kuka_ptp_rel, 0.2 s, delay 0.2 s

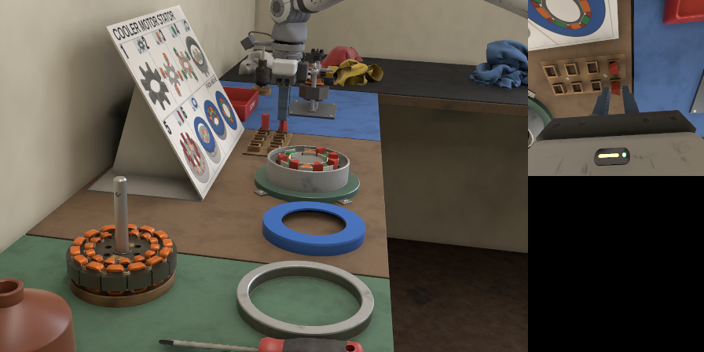R joints 48 67 47 0 66 -40, 554 -548 54, 0 0 -100, -14 -99 0, 23. Torso joints 481. Camera 581 747 382, 1 -94 -34, -100 -2 5

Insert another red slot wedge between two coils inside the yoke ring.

PTP_REL {A1 0.00, A2 -0.13, A3 -0.03, A4 0.00, A5 0.16, A6 0.01}
GRIP(7.8)
